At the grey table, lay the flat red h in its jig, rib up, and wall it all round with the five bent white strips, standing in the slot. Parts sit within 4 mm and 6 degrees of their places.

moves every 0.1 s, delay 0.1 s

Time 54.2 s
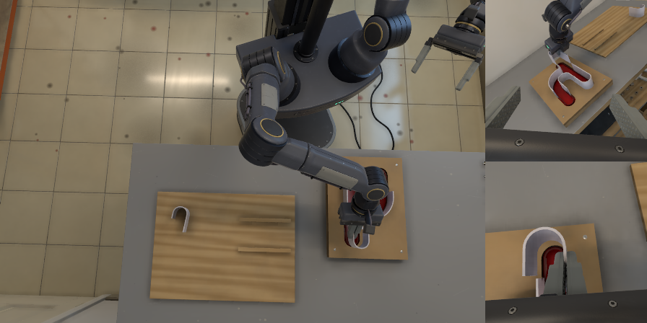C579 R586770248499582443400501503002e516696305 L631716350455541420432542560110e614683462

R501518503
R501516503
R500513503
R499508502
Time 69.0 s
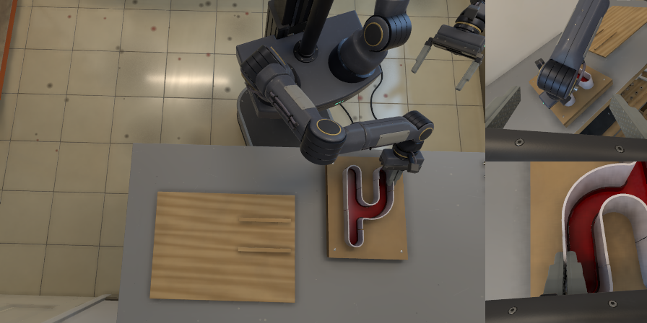C579 R623780289499582443400501503002e553705307 L631716349455541420432542560110e614683462

hold
R501501501
hold
hold
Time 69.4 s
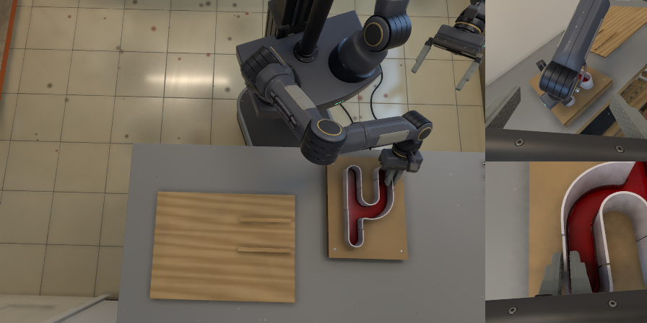C579 R623781289499581442400501502016e553706307 L631716349455541420432542560110e614683462

hold
R501498501
R501487501
R500474502500500501540
R495463506500500501540
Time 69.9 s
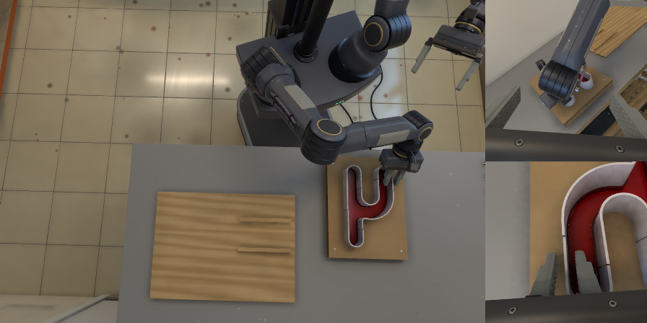C579 R623779289499581442400501503022e553705307 L631716349455541420432542560110e614683462

R489457510500500500540
R479459518500500500540
R470465524500501500540e469477506
R465473528500501500540
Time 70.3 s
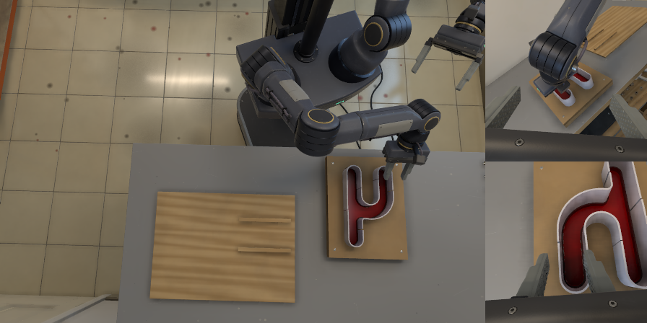C579 R618763293499581442400501502049e546695311 L631716349455541420432542560110e614683462

R462477530500500500540
R463481530500500501540
R464484529500500501537
R470488524
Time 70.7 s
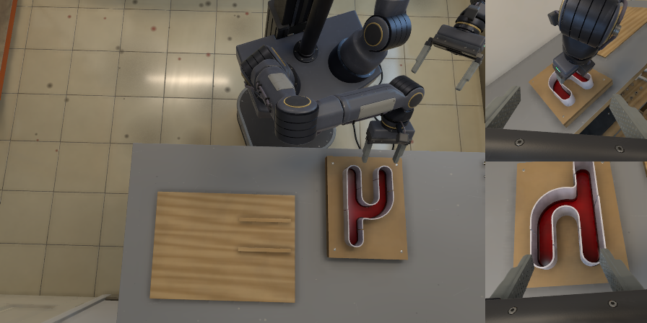C579 R603753304499581442400501502087e533685316 L631716350455541420432542560110e614683462

R476490519e477490507
R487494512
hold
hold
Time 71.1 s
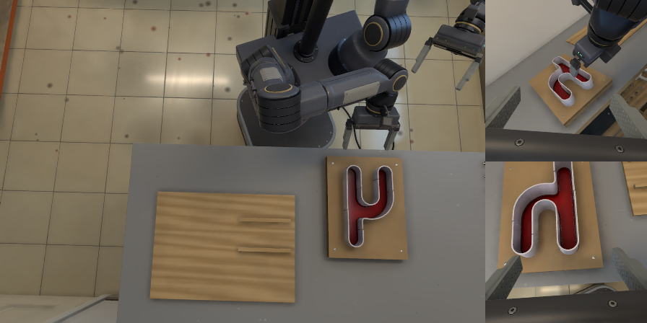C579 R593749312499581442400501502110e524680320 L631716350455541420432542560110e614683462

hold
hold
hold
hold
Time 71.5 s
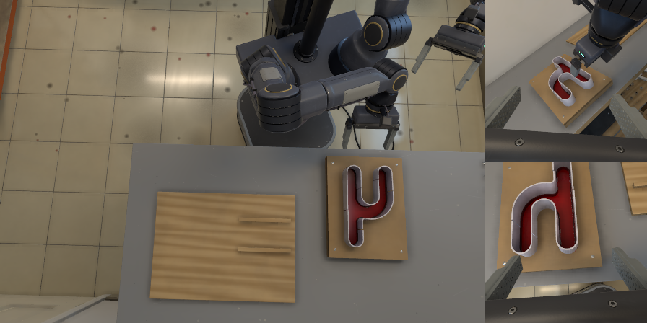C579 R593749312499581442400500503110e524680320 L631716349455541420432542560110e614683462

hold
hold
hold
hold
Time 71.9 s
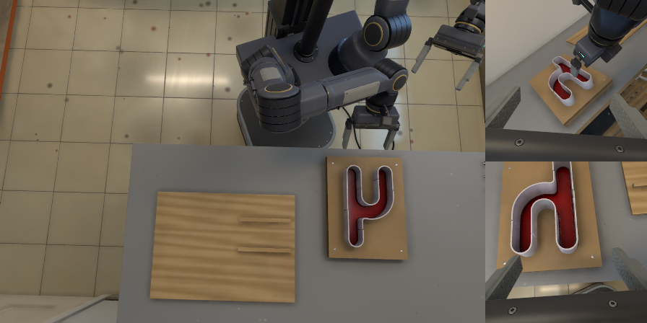C579 R593749312499581442400500503110e524680320 L631716349455541420432542560110e614683462

hold
hold
hold
hold
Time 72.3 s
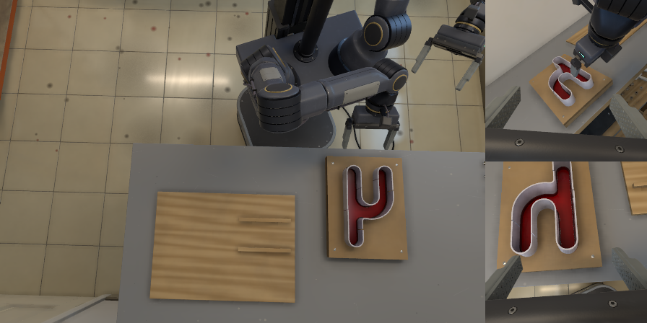C579 R593749312499581442400500503110e524680320 L631716349455541420432542560110e614683462

done
